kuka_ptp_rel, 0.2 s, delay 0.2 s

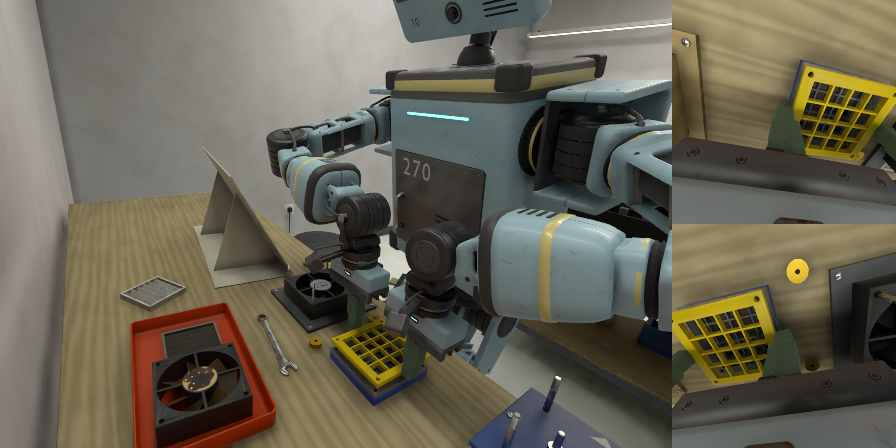R joints 87 -1 -100 95 76 -79 91, 317 96 51, -2 4 -100, 12 -99 -4, 0. L joints 88 60 -105 132 -112 73 -96, 299 233 51, 0 -5 -100, 13 -99 5, 0. Torso joints 504. Base. Camera 626 533 432, -47 -82 -34, -88 47 8

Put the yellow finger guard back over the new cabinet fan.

R: GRIP(0.1)
L: PTP_REL {A1 0.12, A2 0.00, A3 -0.15, A4 0.03, A5 0.00, A6 -0.07, A7 0.04}
L: GRIP(0.1)
